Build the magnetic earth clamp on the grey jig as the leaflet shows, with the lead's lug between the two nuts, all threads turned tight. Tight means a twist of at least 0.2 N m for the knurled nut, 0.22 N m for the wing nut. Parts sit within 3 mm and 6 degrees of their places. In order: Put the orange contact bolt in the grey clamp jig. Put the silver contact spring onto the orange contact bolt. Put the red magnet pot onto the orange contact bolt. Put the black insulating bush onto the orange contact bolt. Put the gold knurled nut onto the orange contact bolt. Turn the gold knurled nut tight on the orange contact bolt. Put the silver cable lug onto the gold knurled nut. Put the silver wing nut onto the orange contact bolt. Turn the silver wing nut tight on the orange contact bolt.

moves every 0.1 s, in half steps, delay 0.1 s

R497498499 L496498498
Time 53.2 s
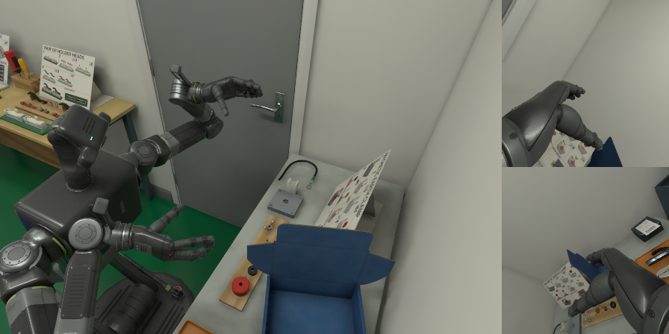C541 R463649366573513568566514426096t515488623i521606624m504606625r487607622l472604602e405683288 L489616451561512422424538447096t515512623i521394624m504394625r487393622l472396602e451683522

R497494499 L496494498
R495484499e494486501 L495484499e499488498
R495470499e487472501 L494470501e498480497
R493458500499500498500e479460501 L492458502499500498500e500468496
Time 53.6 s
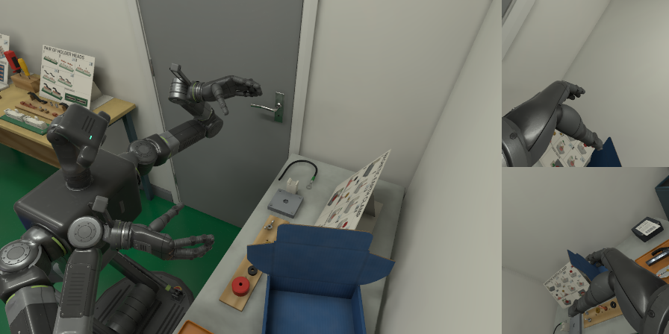C541 R463647366572514568566514426096t515488623i521606624m504606625r487607622l472604602e405681288 L488614451561512422424537447096t515512623i521394624m504394625r487393622l472396602e451682522

R495452499e480454502 L493450500e496458498
R496442498e483448503 L495442499e496446498
R497444499e483448503 L496442498e498446497
R499450498e483452503 L498448497e499454494
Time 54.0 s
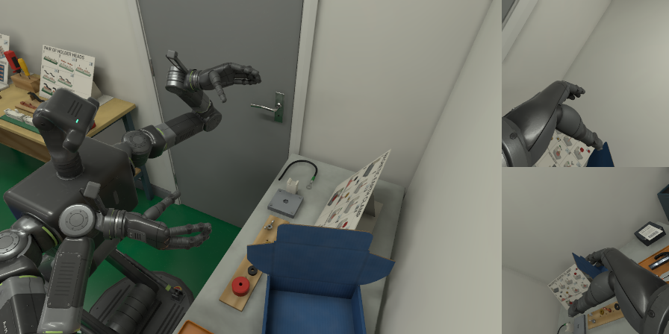C541 R462637366573513568566513426096t515488623i521606624m504606625r487607622l472604602e402672289 L487604452561511422424538446096t515512623i521394624m504394625r487393622l472396602e450674522

R499456498e480456502 L500454496e499460494
R498452497e483454503 L501452497e500458493
R498454497e485456502 L499452498e500460493
R500454496e488456503 L499452498e500458493
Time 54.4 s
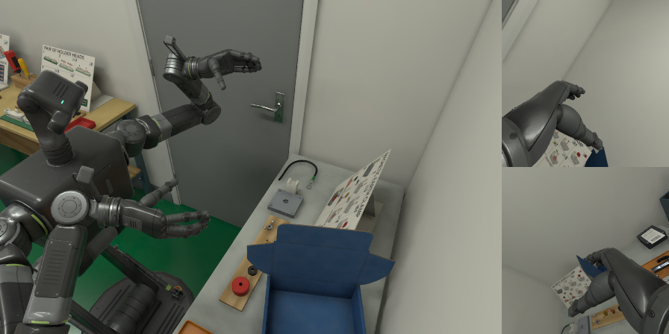C541 R462627366573514568566513426096t515488623i521606624m504606625r487607622l472604602e398663289 L488595452561511422424538446096t515512623i521394624m504394625r487393622l472396602e450665520

R501458497e488460503 L500456496e500462493
R499456498e488458503 L500456496e500460493
R499454498e488456503 L500454496e500460493
R500452496e489454502 L501452497e502458492
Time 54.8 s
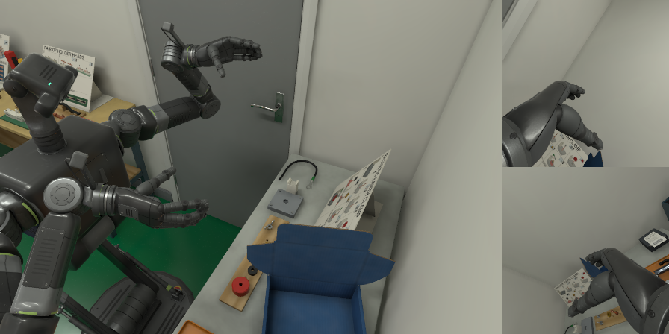C541 R462619366572514568566513426096t515488623i521606624m504606625r487607622l472604602e396654290 L488586451561511421424538446096t515512623i521394624m504394625r487393622l472396602e450657519

R501454497e492456502 L501452497e502458492
R501454497e492456502 L501454497e504460491
R499454498e494454501 L501454497e504458491
R499462498e494462501 L499460498e505464492
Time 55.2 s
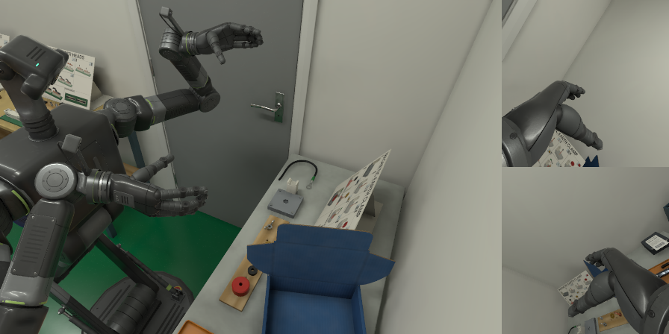C541 R463610366573513568566513426096t515488623i521606624m504606625r487607622l472604602e394645290 L488577451561511422424538447096t515512623i521394624m504394625r487393622l472396602e451649517

R499466498e497468502 L498464497e505468492
R499466498e497470502 L498464497e506470490
R498466497e497468502 L501466497e505472488
R498472497e494472501 L499472498501500502500e505478488
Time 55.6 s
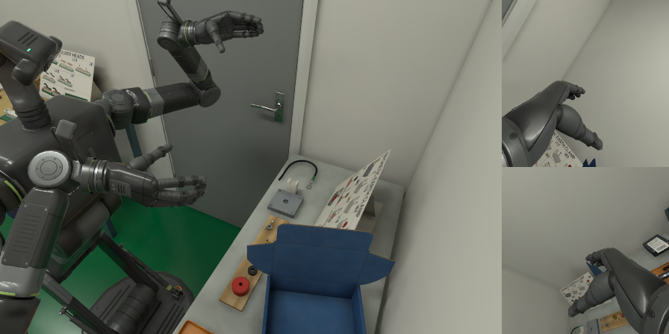C541 R463603366573514567566513426096t515488623i521606624m504606625r487607622l472604602e393638291 L488570451561511422424538446096t515512623i521394624m504394625r487393622l472396602e452642516

R498484497501500502500 L498486497e506488487
R499494498
hold
hold
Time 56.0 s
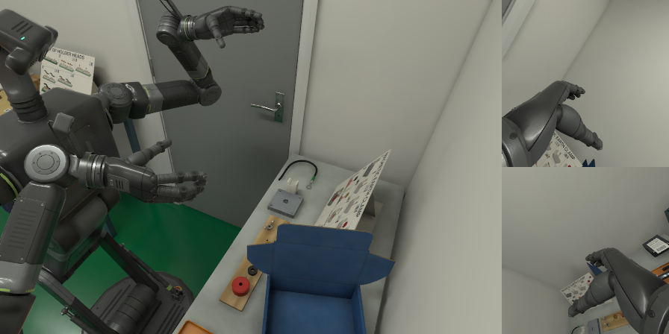C541 R463601366572514567566514426096t515488623i521606624m504606625r487607622l472604602e393635291 L489568451561512422424537447096t515512623i521394624m504394625r487393622l472396602e453640514

hold
hold
B502501499
B510506496
B524515491
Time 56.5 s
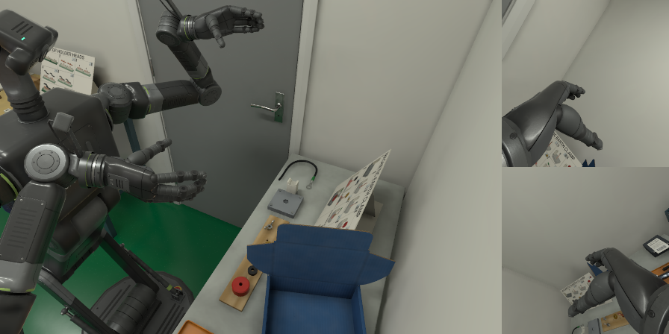C541 R463601366573514567566514426096t515488623i521606624m504606625r487607622l472604602e393635291 L489568451561512421424537447096t515512623i521394624m504394625r487393622l472396602e453640514

B536522486
B541525483
B538523485
B529518489
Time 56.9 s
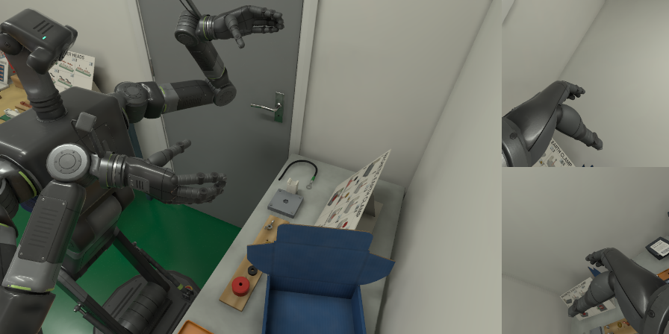C541 R477601364575514565563514424096t515488623i521606624m504606625r487607622l472604602e404635292 L505568448558512419422537449096t515512623i521394624m504394625r487393622l472396602e472640512

R481494499501500497500 B513508495
R469490495
hold
L487492498
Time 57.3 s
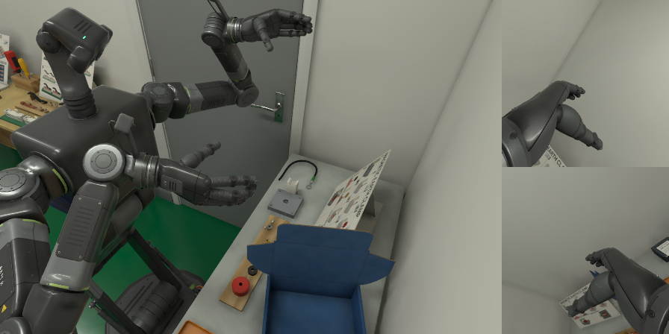C541 R486601364576514563562514423096t515488623i521606624m504606625r487607622l472604602e409635292 L516568447556512418421537451096t515512623i521394624m504394625r487393622l472396602e483639512

hold
hold
L513504499500500500500
hold
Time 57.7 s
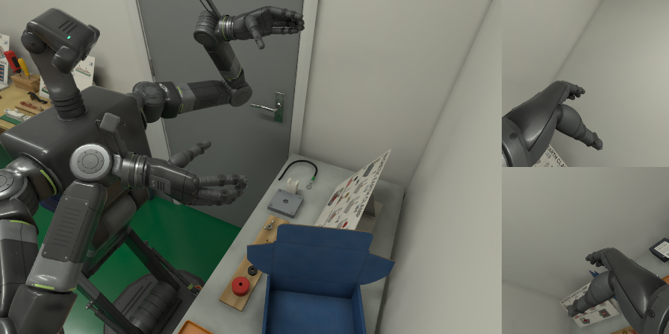C541 R484600364576513563562514423096t515488623i521606624m504606625r487607622l472604602e409635293 L514568447556512418421537451096t515512623i521394624m504394625r487393622l472396602e482639512

hold
L489494497
hold
hold
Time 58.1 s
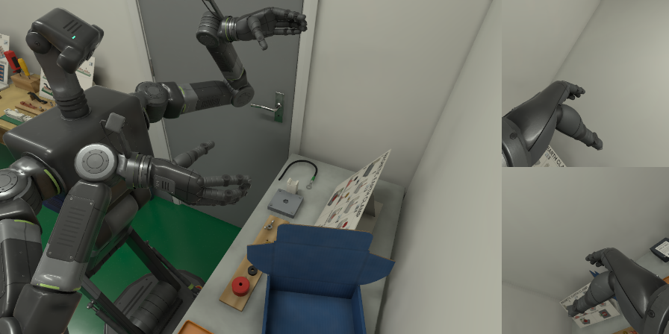C541 R484600364576513563562514423096t515488623i521606624m504606625r487607622l472604602e410635292 L514568447556512418421538451096t515512623i521394624m504394625r487393622l472396602e482640512

Li499500500m500505500r500501500
Li497500500m500529496r500518501l500505503
Li496500500m501553477r501547490l503533506
Li495500500m502551460r502562461l507560489
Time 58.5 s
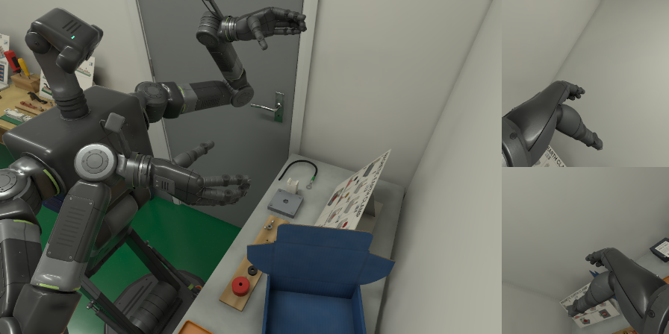C541 R484601364576514563562514423096t515488623i521606624m504606625r487607622l472604602e410635293 L515568447556512418421538451096t515512623i520394624m504404625r487398622l472397603e482640512

Lm502530456r502543450l507556460
Lr501516459l502528455
Lr501502481l501505473
Ll500498490
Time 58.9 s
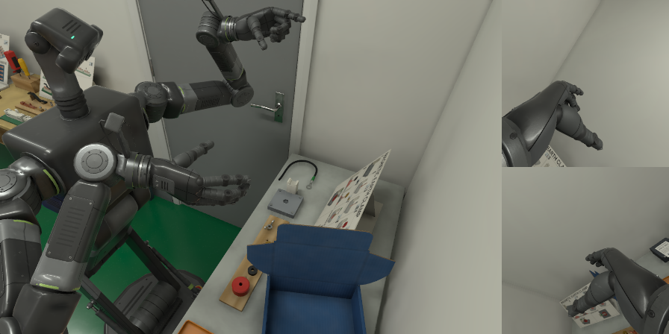C541 R484600364576513563562514423096t515488623i521606624m504606625r487607622l472604602e410635293 L514568447556512418421538451072t515512623i515395624m506456581r489460578l479462579e482640512

Lm500500499r500500498l500500496
L496498498r500500499l500499497
Ll501500498
Lt500499500i500504501l501500499
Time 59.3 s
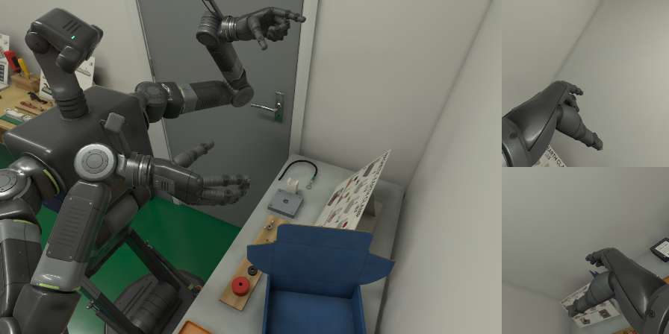C541 R484600364576513563562514423096t515488623i521606624m504606625r487607622l472604602e410635293 L514568447556512418421538451072t515512623i515395624m506456575r490460567l478461560e482640512

L497504495503502501500t500494502i500512502
L499514491506504503500t500489501i500517501
L502532480517508509500t500485501i500514501
L504552472528512512500i500511500
